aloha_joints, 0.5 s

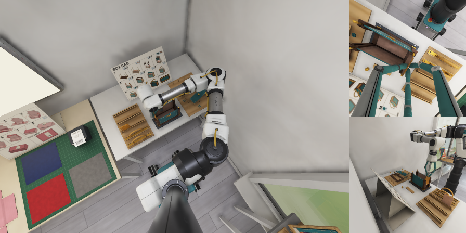R joints 83 43 -95 129 78 -87 -2, 449 -106 156, 2 -2 -100, 2 100 -2, 4, tips 0 -7 200, 8 5 199, -7 5 200. Torso joints 440. Base. Camera 30 -36 1133, 31 -18 -93, -50 -87 0
[1.448, 0.756, -1.661, 2.253, 1.364, -1.516, -0.042, 0.02, 0.000, -0.007, 0.200, 0.008, 0.005, 0.199, -0.007, 0.005, 0.200, 0.440, 0.000, 0.000, 0.000]

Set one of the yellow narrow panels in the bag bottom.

[1.383, 0.746, -1.719, 2.221, 1.259, -1.461, -0.044, 0.00, 0.000, 0.004, 0.196, 0.005, -0.002, 0.197, -0.004, -0.003, 0.198, 0.440, 0.000, 0.000, 0.000]
